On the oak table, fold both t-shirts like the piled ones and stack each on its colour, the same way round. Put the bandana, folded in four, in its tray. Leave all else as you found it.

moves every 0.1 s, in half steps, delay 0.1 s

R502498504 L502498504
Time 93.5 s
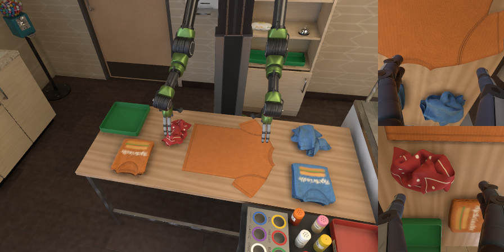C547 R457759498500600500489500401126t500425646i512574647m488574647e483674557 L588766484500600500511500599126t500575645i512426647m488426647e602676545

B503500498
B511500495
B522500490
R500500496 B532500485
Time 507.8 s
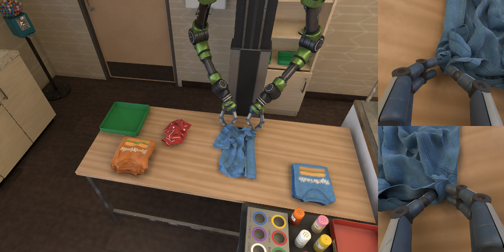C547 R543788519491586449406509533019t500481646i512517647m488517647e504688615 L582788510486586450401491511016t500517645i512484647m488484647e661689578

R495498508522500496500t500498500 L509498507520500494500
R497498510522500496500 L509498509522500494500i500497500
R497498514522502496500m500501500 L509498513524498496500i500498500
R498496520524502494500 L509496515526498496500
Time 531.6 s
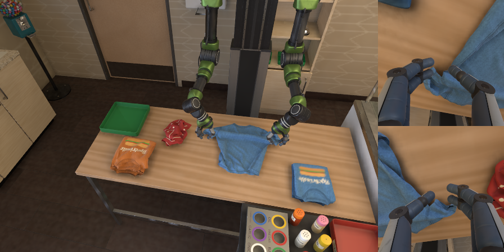C547 R507776486500600500406500534021t500480646i512519647m488519647e519698570 L603776469501600500400501503025t500522645i512480646m488479647e629698552

hold
hold
R507500483500502500500 L484500483
R511500465 L469498465m500501500
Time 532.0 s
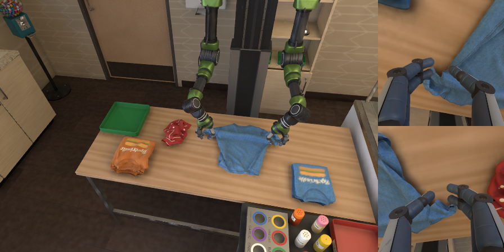C547 R507776485500600500406500534021t500480646i512519647m488519647e518698570 L603776469500600500400500503025t500522645i512480646m488479647e629698552

R515500446 L453498448500502500500t500499500
R519498438500502500500 L447498440
R520498436500504500500 L440498435
R522498434 L438498433
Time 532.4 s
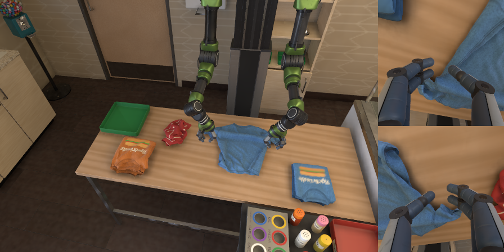C547 R509776478500600500406500535021t500480646i512519647m488519647e517697564 L597776462501600500400501503024t500521645i512480646m488480647e627698544

R524498432500504500500 L434496432i500501500
R524498430 L432496430500502500500
R524498426498504500500 L429496426
R523498424 L427498424i500499500
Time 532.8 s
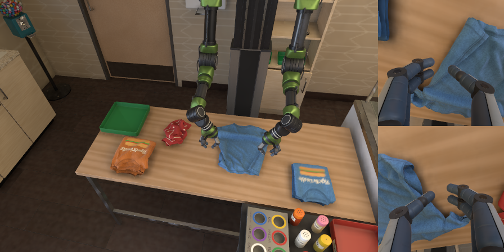C547 R512776467500600500407500537021t500480646i512519647m488519647e515695554 L587776451501600500400501504024t500521645i512480646m488480647e624695531

R525498419 L423498422500502502500t500496499i500502500m500503499
R525496423500502500500 L425496424t500499500i500499500m500501500
R519496444500502500500 L445496445t500497499i500502499m500503499
Lt500501500i500500501m500499500
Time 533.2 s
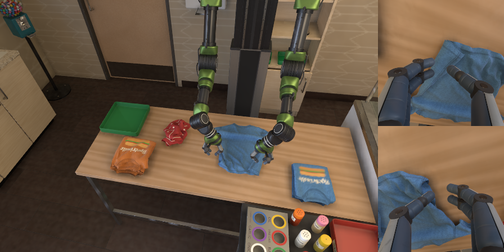C547 R516776455500600500408500538021t500480646i512519647m488519647e514691542 L575776439501600501400501505021t500519645i512481646m488481646e617689515

L489496491498500500500
Li500500501m500499501
Lt500501501
R502498502 L500498502
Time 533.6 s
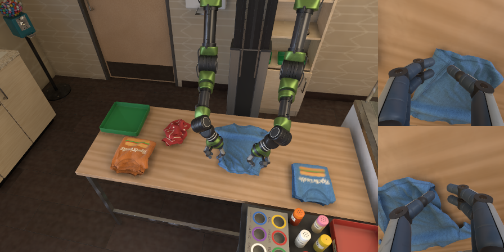C547 R517776451500600500408500539021t500480646i512519647m488519647e514689538 L571776435501600500400501505022t500520645i512481647m488481646e614687510

hold
hold
hold
R502498500
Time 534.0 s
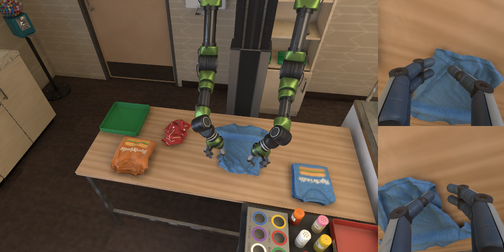C547 R517776451500600500408500539021t500480646i512519647m488519647e514689538 L571776434501600500400501505022t500520646i512481647m488481647e614686510

hold
hold
hold
hold
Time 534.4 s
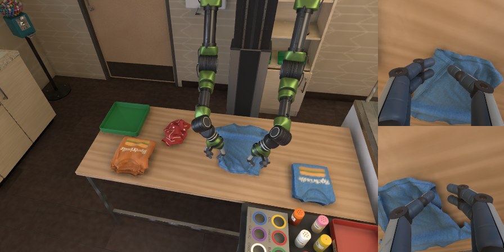C547 R517776450500600500408500539021t500480646i512519647m488519647e514689537 L571776435500600500400500505022t500520646i512481647m488481647e614687510

R508500501500502500500 L499500506500496500500
R516502503500504500500 L497500510500492500500
R522502502500506500500 L495502514500488500500
R526502502500506502500 L495502514500486500500
R526502500500506502500 L495502516500484498500
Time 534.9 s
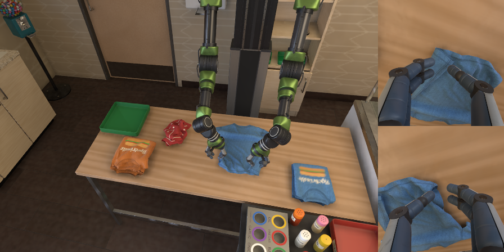C547 R520776450500600500409500541021t500480646i512519647m488519647e515689538 L570776436501600500400501501022t500520646i512481647m488481647e614688512

R528502500500506502500 L493500517500484498500t500499500m500501500
R526502500500506500500 L493502517500484498500
R526502502500506500500 L493502517500486498500
R526502502500506500500 L495502516500486500500
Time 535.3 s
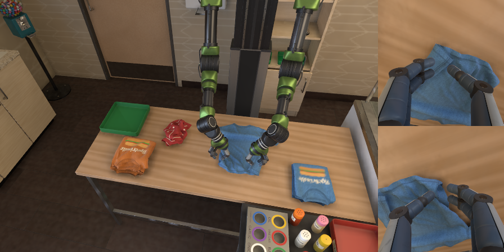C547 R523777450499600501410499544021t500480646i512519647m488519647e517689538 L570776438501600500400501493021t500520646i512481647m488482647e615689515

R526502502500506502500 L495500514498486500500
hold
R510500501 L499500508500494500500
hold
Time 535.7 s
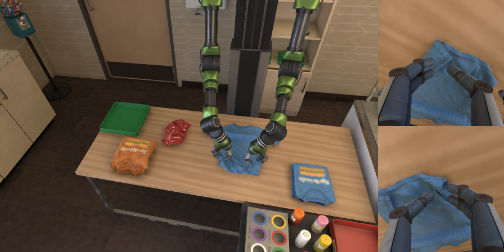C547 R527778450499600501411498546021t500480646i512519647m488519647e518689538 L569777440502600500401502486021t500519646i512481647m488482647e615690518

hold
hold
hold
L500498502
hold
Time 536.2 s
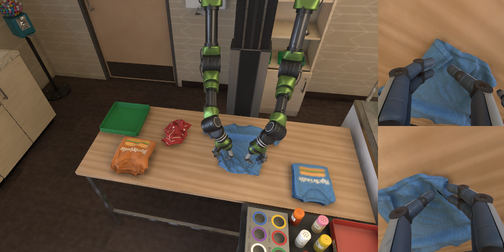C547 R527778450498600501412498547021t500480646i512519647m488519647e518689538 L569777440502600501401502485021t500519646i512481647m488482647e615690518

R501496506
hold
hold
hold
hold
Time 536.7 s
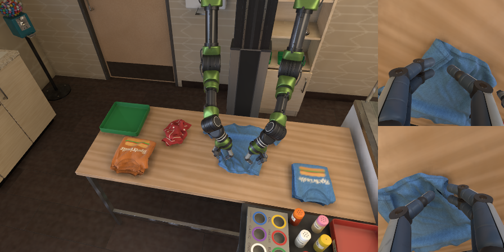C547 R527777450498600501412498547021t500480646i512519647m488519647e518690539 L569777440502600501401502485021t500519646i512481647m488482647e615690518

R500504502 L500504502
R500518502e500516496 L500516502e498516496
R500534502e500534496 L500534502e498534496
R500550502e500550496 L500550502e498550496
R500554502e500556496 L500556502e498556498
